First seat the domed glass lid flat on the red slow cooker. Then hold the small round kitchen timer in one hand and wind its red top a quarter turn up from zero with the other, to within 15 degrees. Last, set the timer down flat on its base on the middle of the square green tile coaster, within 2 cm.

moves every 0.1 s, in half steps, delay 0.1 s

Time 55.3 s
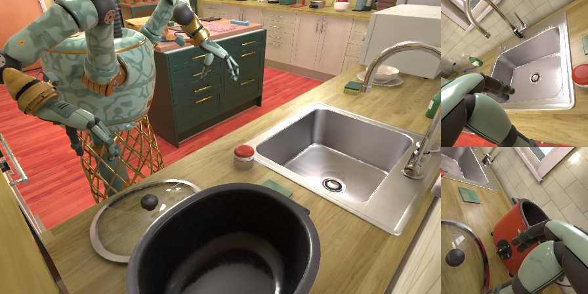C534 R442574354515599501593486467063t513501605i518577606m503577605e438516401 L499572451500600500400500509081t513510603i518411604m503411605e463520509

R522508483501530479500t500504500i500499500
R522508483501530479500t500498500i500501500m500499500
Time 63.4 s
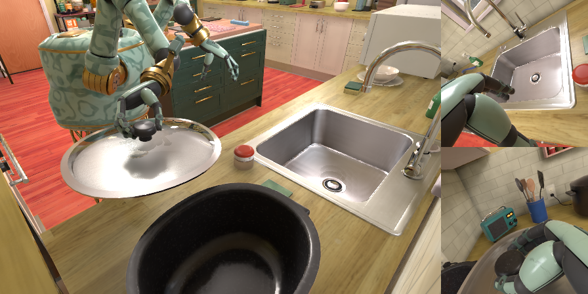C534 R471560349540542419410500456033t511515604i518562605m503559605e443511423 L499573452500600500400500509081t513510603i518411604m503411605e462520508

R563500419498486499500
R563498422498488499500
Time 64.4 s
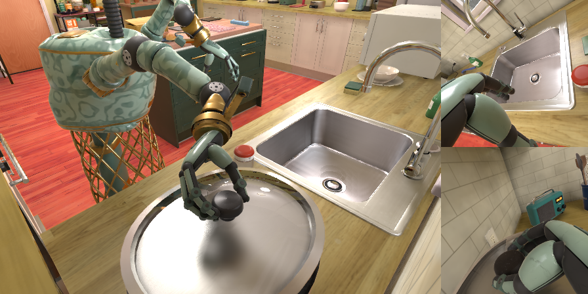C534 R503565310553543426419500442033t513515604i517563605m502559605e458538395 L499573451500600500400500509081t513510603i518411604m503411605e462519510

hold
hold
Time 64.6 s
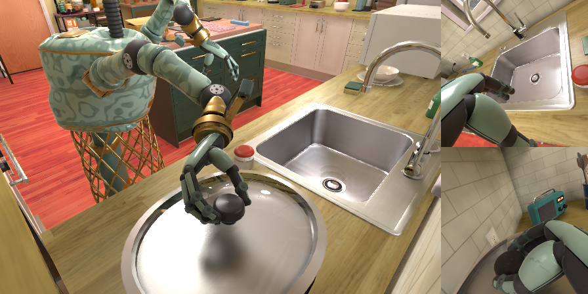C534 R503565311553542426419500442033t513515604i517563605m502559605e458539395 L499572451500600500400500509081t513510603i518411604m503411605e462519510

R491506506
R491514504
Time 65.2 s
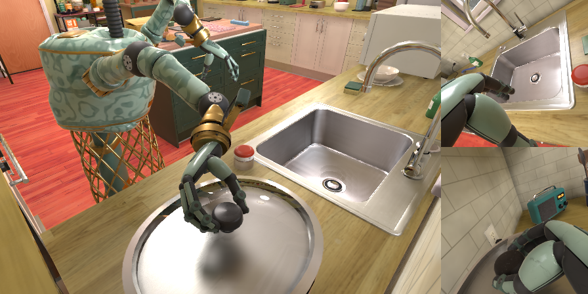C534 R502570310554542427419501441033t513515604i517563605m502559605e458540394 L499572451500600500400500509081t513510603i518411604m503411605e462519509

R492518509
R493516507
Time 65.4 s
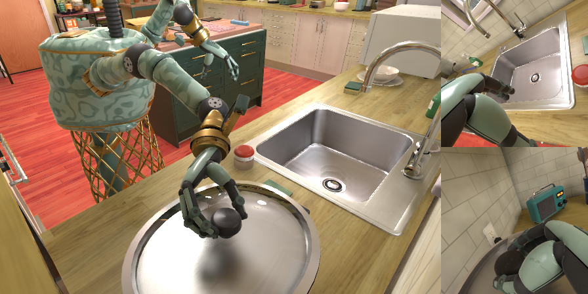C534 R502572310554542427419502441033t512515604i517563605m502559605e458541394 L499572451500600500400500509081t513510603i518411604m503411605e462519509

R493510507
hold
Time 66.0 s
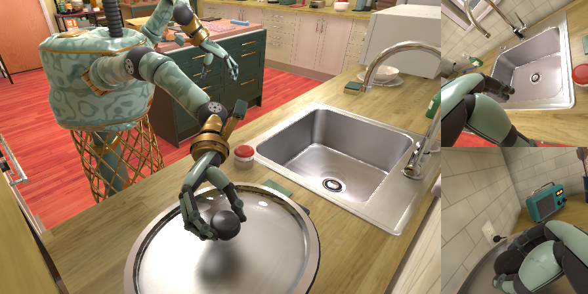C534 R502573310554542427419502441032t514515604i518563605m503558605e459543393 L499572452500600500400500509081t513510603i518411604m503411605e462519509

R496504502t500499500i499500500m500501500
Rt500498500i500502500m500502500
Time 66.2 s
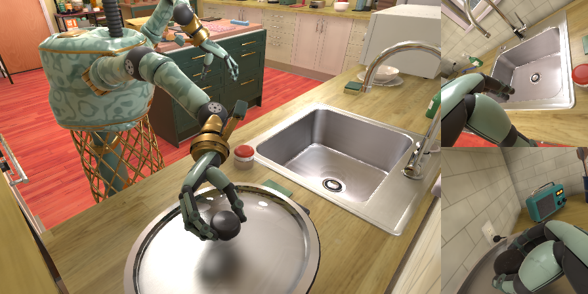C534 R502573310554542427419502441033t514515604i518563605m503558605e459543393 L499572451500600500400500509081t513510603i518411604m503411605e462519508

Rt499498500i500503500m499503500
Rt499497500i500504500m500504500
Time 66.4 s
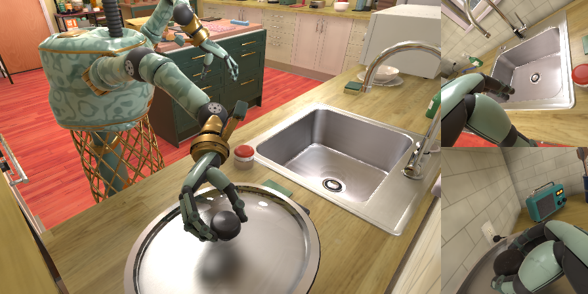C534 R502574310554542427419502441037t514513604i518565605m503559605e459543393 L499572451500600500400500509081t513510603i518411604m503411605e462520508

Rt499493500i500508500m500511501
Rt499486500i500515500m500518501
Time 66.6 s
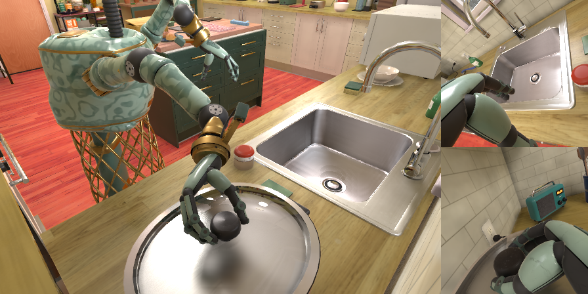C534 R502574310554542427419501441040t514511604i518567605m503561604e459543393 L499573451500600500400500509081t513510603i518411604m503411605e462519509

R493498507t500482500i500520499m501526500
Rt500483498i500516498m501525498
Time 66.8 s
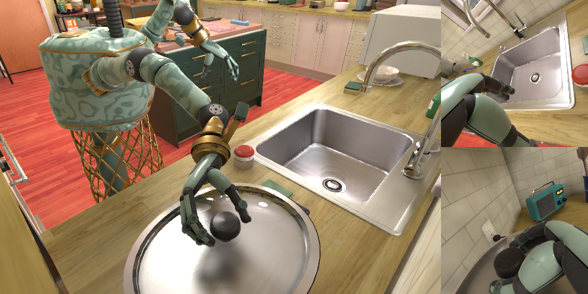C534 R502574310554542427419501441059t513503605i518577606m503572606e459543393 L499572451500600500400500509081t513510603i518411604m503411605e462519509

Rt500490498m501525496
Rm500507500
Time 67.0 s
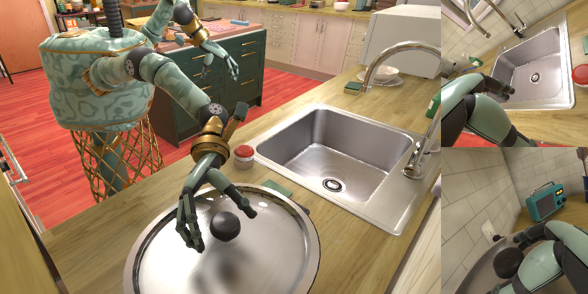C534 R502574310554542427419501441080t513491604i518588605m504589605e459543393 L499572451500600500400500509081t513510603i518411604m503411605e462519509

Rm500498501
Ri500503499m500493502
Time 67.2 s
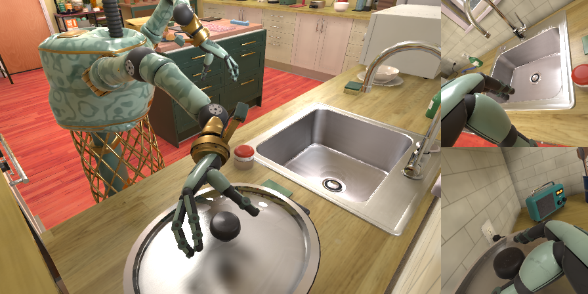C534 R502574310554542427419502441080t513490603i518586605m504596604e459543393 L499572451500600500400500509081t513510603i518411604m503411605e462519509

hold
hold
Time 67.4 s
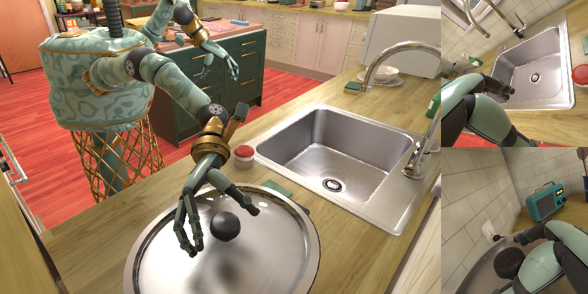C534 R502574310554542427419501441080t513490603i518587605m504591605e459542393 L499572451500600500400500509081t513510603i518411604m503411605e462519509

R494498506
R487486518
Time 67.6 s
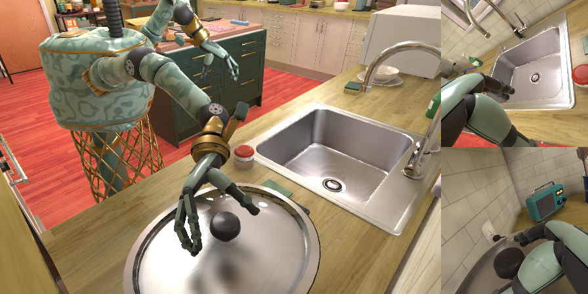C534 R502574310554542427419501441080t513490603i518588605m504590605e459542393 L499572451500600500400500509081t513510603i518411604m503411605e462519509

R474470538
R467464564500494500500
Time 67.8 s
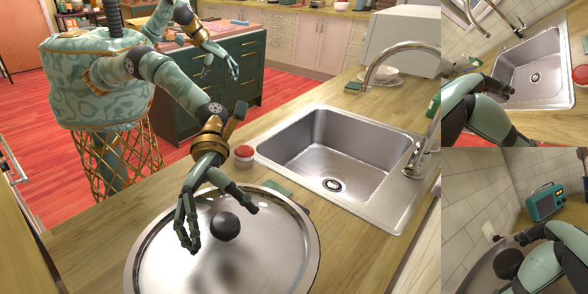C534 R501572312554543427419502441080t513490603i518588604m504590605e457536396 L499572451500600500400500509081t513510603i518411604m503411605e462519509

R466468585498486499500
R471482595498478499500
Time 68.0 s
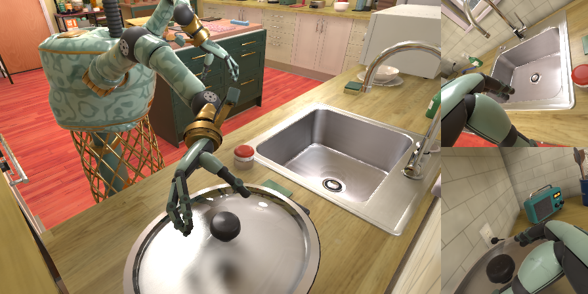C534 R498568319556542429421502438080t513490603i518588604m504590605e454526403 L499572451500600500400500509081t513510603i518411604m503411605e462519509

R481502599498470499500
R489518597500468500500
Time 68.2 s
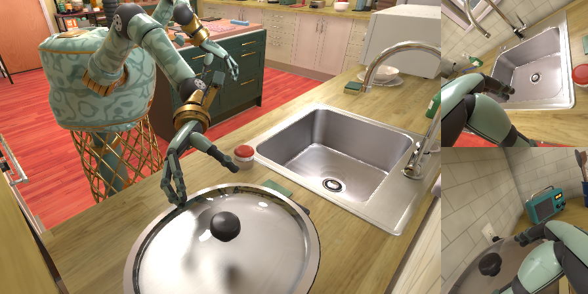C534 R495567330563541434428501431080t513490603i518588604m504590605e451519410 L499572452500600500400500509081t513510603i518411604m503411605e462519509

R495528594500466500500
R498532591501464498500
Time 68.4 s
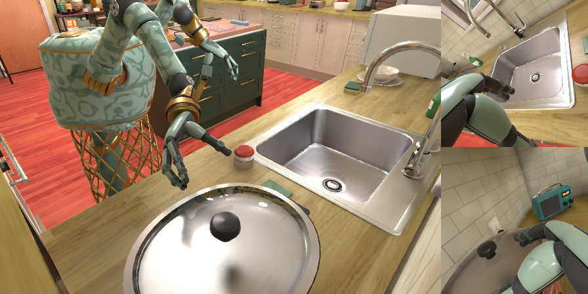C534 R494569341571541442437501423080t513490603i518588604m504590605e449516414 L499572452500600500400500509081t513510603i518411604m503411605e462519509

R499536589501464498500
R501540588501464498500
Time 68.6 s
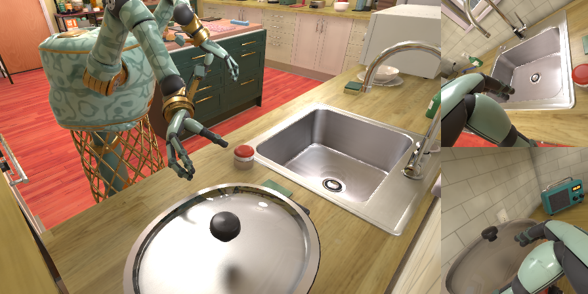C534 R495573351578540453448501415080t513490603i518588604m504590605e446514414 L499572451500600500400500509081t513510603i518411604m503411605e462519508

R505542586501464498500
R507546582498464499500
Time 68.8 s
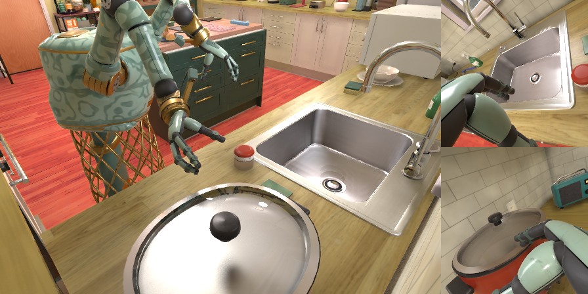C534 R495577361584540463459502409080t513490603i518588604m504590605e446515413 L499572451500600500400500509081t513510603i518411604m503411605e462519509

R508550581498464499500
R510554577501464498500
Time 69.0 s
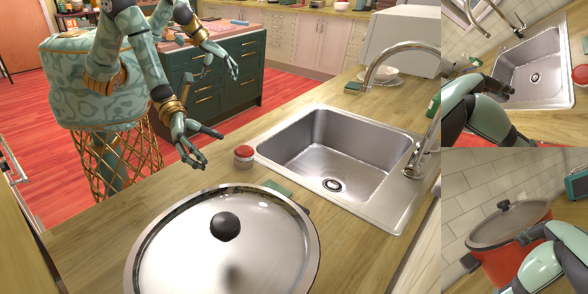C534 R496582370588539474472501404080t513490603i518588604m504590605e449517411 L499572451500600500400500509081t513510603i518411604m503411605e462519509

R510556575501464498500
R511558573500464500500
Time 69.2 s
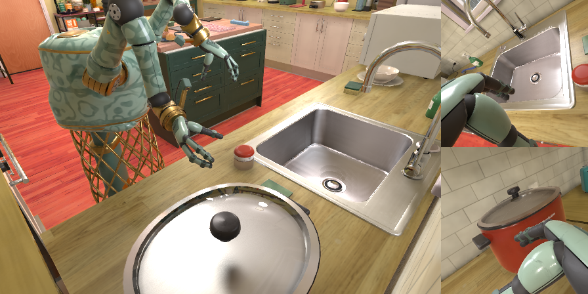C534 R498588378591539487485501401080t513490603i518588604m504590605e454522409 L499572451500600500400500509081t513510603i518411604m503411605e462519509

R512558571500464500500
R512560571499464497500
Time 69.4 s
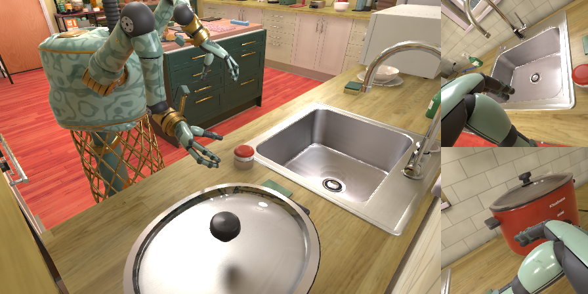C534 R499595386592539499499501400080t513490603i518588604m504590605e460529408 L499572451500600500400500509081t513510603i518411604m503411605e462519509

R513562570499466497500
R515564566500466500500
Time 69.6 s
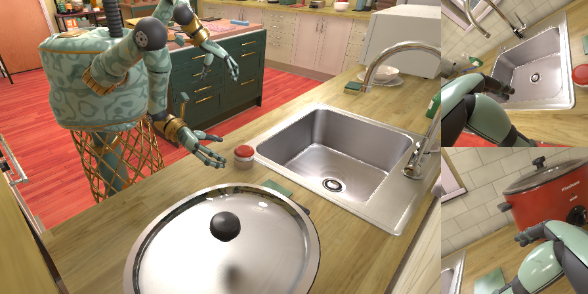C534 R501602394592538511512500401080t513490603i518588604m504590605e466538408 L499572451500600500400500509081t513510603i518411604m503411605e462519509

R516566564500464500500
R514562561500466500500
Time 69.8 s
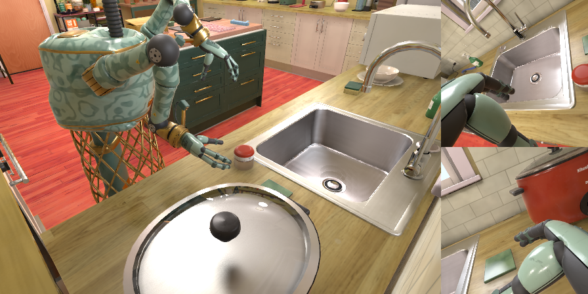C534 R503609402590538523525500403080t513490603i518588604m504590605e470546410 L499572451500600500400500509081t513510603i518411604m503411605e462519509

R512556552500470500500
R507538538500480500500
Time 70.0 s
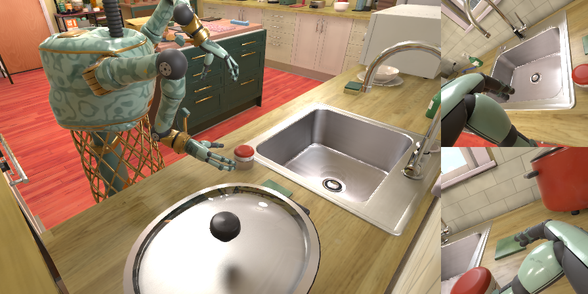C534 R505616409586537534537500407080t513490603i518588604m504590605e472553411 L499572451500600500400500509081t513510603i518411604m503411605e462519509

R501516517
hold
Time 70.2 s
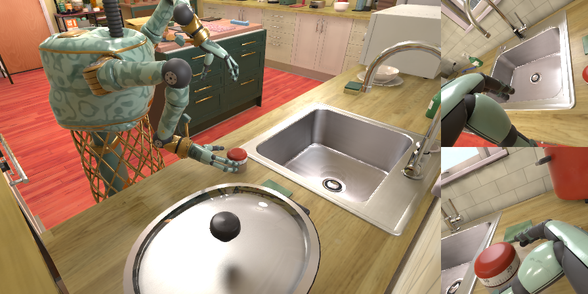C534 R505619412584537539542500409080t513490603i518589604m504590605e473555412 L499572451500600500400500509081t513510603i518411604m503411605e462519508

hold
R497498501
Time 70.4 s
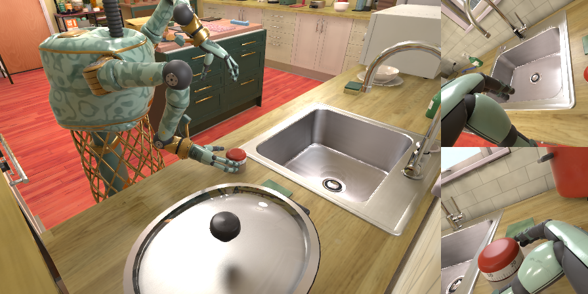C534 R505619412584537539542500409080t513490603i518589604m504590605e473555412 L499572451500600500400500509081t513510603i518411604m503411605e462519508

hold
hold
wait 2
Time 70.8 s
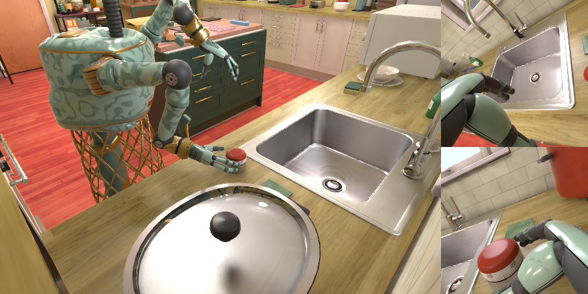C534 R505619412584537539542500409080t513490603i518589604m504590605e473555412 L499572451500600500400500509081t513510603i518411604m503411605e462519508

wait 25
R509512501
R517524499
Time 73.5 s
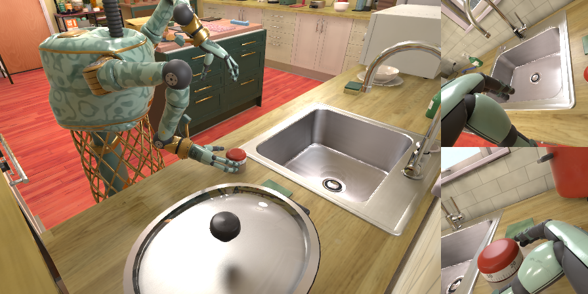C534 R506620412584537539542500409080t513490603i518589604m504590605e473556412 L499572451500600500400500509081t513510603i518411604m503411605e462519508

R518526502
R512522503
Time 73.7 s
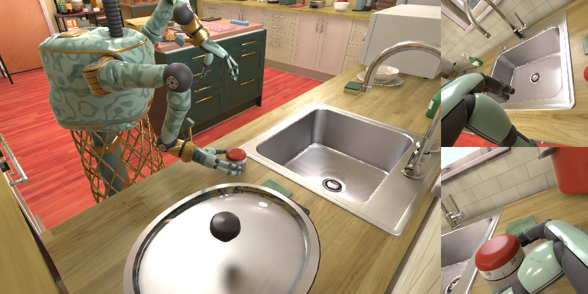C534 R509623412584537539542500409080t513490603i518589604m504590605e473559412 L499572451500600500400500509081t513510603i518411604m503411605e462519508

R505512503
hold
